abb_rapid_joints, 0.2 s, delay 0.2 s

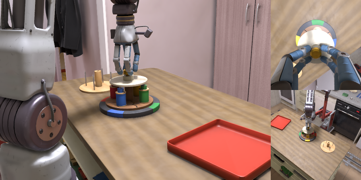R joints -35 6 113 0 60 171, 666 248 137, 1 1 -100, -73 -69 -1, 26, tips 18 -21 146, 18 21 147, -18 21 147, -18 -21 147. Torso joints 323. Base. Camera 251 -664 373, 42 86 -30, 89 -44 -4
MoveAbsJ [-34.8,6.4,113.4,0.1,59.8,171.2], vmax, fine, tool0;
g_MoveTo 25.6;
Set_thumb [18.4,-20.7,146.3];
Set_index [18.4,20.9,146.6];
Set_middle [-18.4,20.9,146.6];
Set_ring [-18.4,-20.9,146.6];
Set_torso [323.4];
Set_base [0.0,0.0,0.0];

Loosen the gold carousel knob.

MoveAbsJ [-34.8,6.5,113.4,0.1,59.6,171.2], vmax, fine, tool0;
g_MoveTo 8.9;
Set_thumb [18.4,-13.9,146.5];
Set_index [18.4,11.2,146.7];
Set_middle [-18.4,11.2,146.7];
Set_ring [-18.4,-11.5,146.7];
